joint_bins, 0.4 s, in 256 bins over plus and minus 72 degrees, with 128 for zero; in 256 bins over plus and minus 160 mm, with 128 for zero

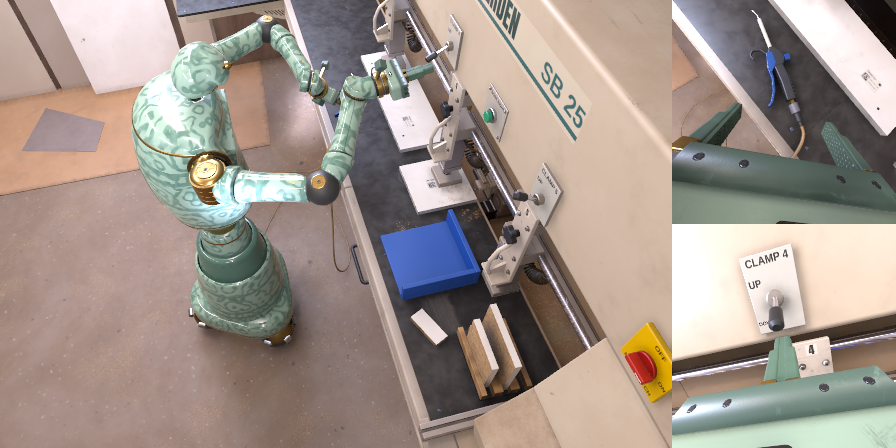R joints 100 29 -74 90 24 -72 -86, 696 -139 1411, 99 0 16, 0 -100 0, 0. L joints 93 39 -95 116 98 -125 -20, 496 220 1035, 43 37 -82, 64 -77 0, 110. Torso joints 370. Base. Camera 212 -1251 2379, 10 57 -82, 97 -23 -4

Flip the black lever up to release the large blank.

131 128 129 127 132 128 125 0 128 128 128 128 128 128 128 255 128 128 128 128
